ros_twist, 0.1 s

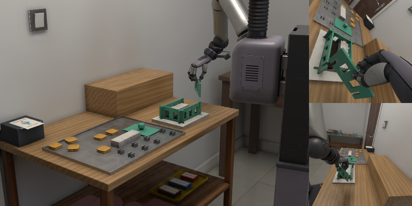R 353 -345 955, 7 5 -100, 76 64 8, 0, tips 14 34 103, 18 49 105, 5 46 103, -10 59 103. Base. Camera -175 1415 1421, 37 -88 -30, -92 -38 -1

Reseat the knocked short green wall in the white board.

twist: {linear: {x: 0.019, y: 0.034, z: 0.000}, angular: {x: 0.01, y: -0.02, z: 0.72}}
gripper: {position: 0.000}
thumb: {thumb_x: 0.000, thumb_y: 0.000, thumb_z: 0.000}
index: {index_x: 0.000, index_y: 0.000, index_z: 0.000}
middle: {middle_x: 0.000, middle_y: 0.000, middle_z: 0.000}
ring: {ring_x: 0.000, ring_y: 0.000, ring_z: 0.000}
cmd_vel: {linear: {x: 0.000, y: 0.000}, angular: {z: 0.00}}
